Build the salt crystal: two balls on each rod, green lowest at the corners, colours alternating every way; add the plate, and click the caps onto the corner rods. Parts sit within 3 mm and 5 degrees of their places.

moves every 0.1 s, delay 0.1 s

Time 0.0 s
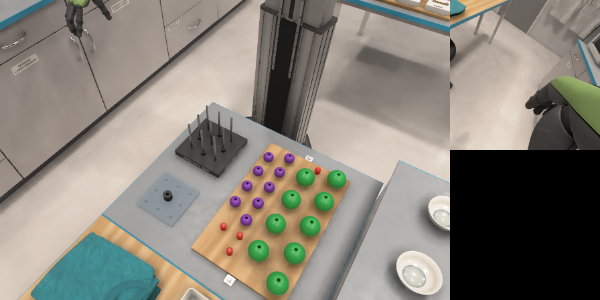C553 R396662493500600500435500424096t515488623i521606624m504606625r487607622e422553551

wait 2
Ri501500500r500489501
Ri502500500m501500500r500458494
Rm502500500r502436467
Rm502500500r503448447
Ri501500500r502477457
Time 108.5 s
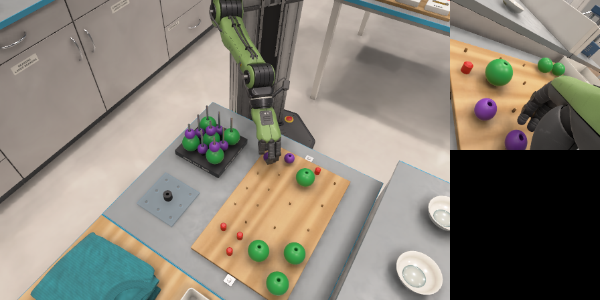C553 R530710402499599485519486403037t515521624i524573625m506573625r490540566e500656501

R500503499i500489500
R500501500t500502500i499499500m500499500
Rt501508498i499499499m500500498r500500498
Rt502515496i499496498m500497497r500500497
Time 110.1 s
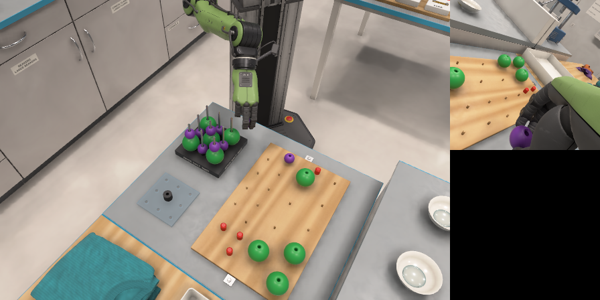C553 R512683412496599487498486401023t515528624i524567626m506566625r490542557e476649506

R481500510500503501500
R491503504
hold
hold
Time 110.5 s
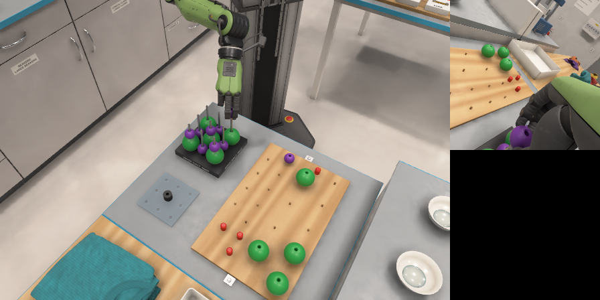C553 R503681417495599486492486401023t515528624i524567626m506566625r490543556e464642509

hold
R500503501
R499506502500499500500
R499509502500498500500
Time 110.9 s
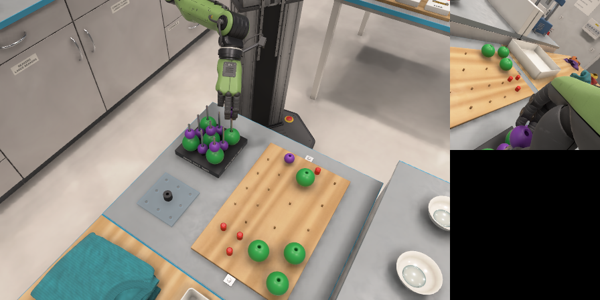C553 R503681417495599486492486401023t515528624i524567626m506566625r490543556e465643509

R500512500500497500500
R500521500500496500500
R500528500500495500500
R500528500500495500500
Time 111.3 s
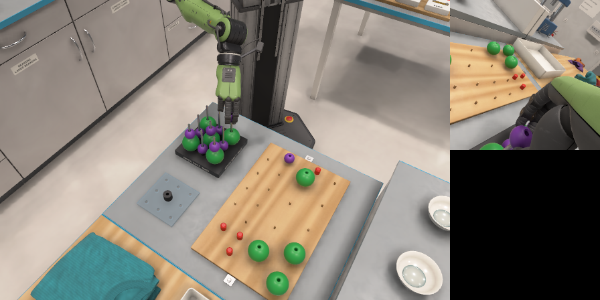C553 R502687417495599486496486401023t515528624i524567626m506566625r490543556e465643511

R500523500500497500500t501511497i499493498m500495498
R500513501500498500500t500504499i500498499m500498499
Rt500499500i500501500m500501500
Rt500498500i500502500m500502500
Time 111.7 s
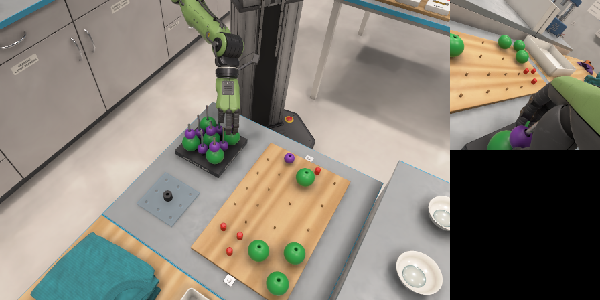C553 R503697417496599486502486401024t515528624i524567625m506566625r490543556e469645513

Rt500497500i500503500m500503500
hold
hold
Rt500499500i499501500m500501500r500498504
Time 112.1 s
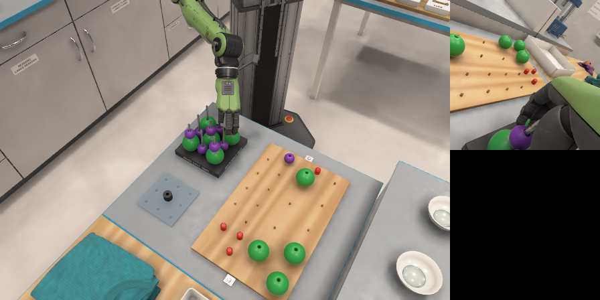C553 R502697417496599486502486401031t515524624i525571625m506569625r490543556e468645513

Rt500499500m500501500r500497506
Ri499500500m500501500r500497507
Rr500499506
hold
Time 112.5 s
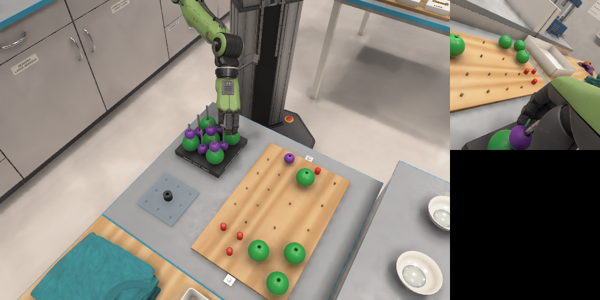C553 R502697417496599486502486401032t515524624i524571625m506570625r490540563e468645513

hold
R500490500500502500500
R501478499500504500500
R506467497500505500500
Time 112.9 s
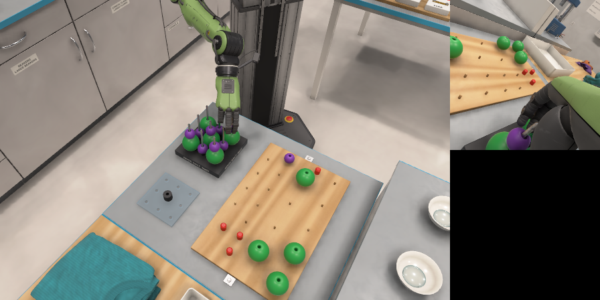C553 R502694417496599486500486401032t515524624i523571625m506571625r490540565e468645513

R514465495500504500500t500497500i500502500m500503500
R529480489501497502500
R543500483502489503500
R549512480501484504500
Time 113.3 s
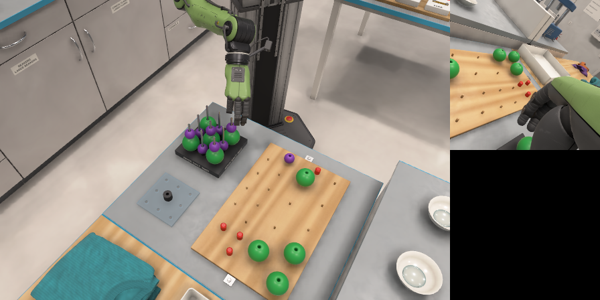C553 R511683414495599487501487401037t515521624i523573625m506573625r490540566e472647508

R550516481501482505500
R548519482501481505500
R546522483500482505500
R543528484500483505500
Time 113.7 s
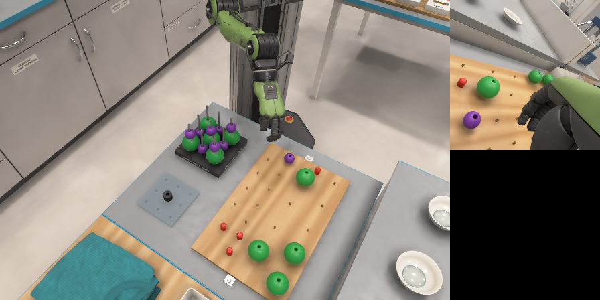C553 R531691405491599487527490404037t515521624i523573625m506573625r490540566e497656502

R539532486501485504500
R527530491501490503500
R514524496
R504514499
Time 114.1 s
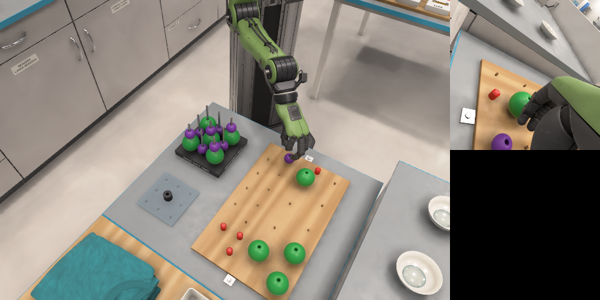C553 R545703400487598487545494411037t515521624i524573625m506573625r490540566e512657496

R501504500499500499500
hold
R501500501500500500500
R500502501
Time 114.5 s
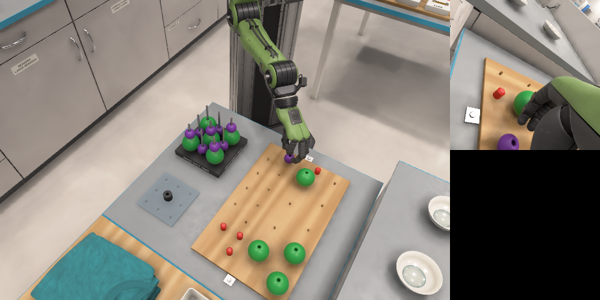C553 R545705400488598486545493411037t515521624i524573625m506573625r490540566e513657496

R500507501
R499513502500499501500
R500515502
R500514501t500504500i500496500m500496500
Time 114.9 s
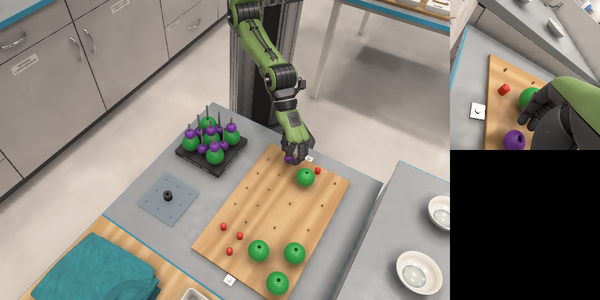C553 R545709400488598486546493411037t515521624i524573625m506573625r490540566e513657496

R500509500t500511500i500488500m500488500
R500504500t500506500i500494500m500494500
Rt501505499i500498499m500498499
Rt501511497i499497498m500497498r500501498
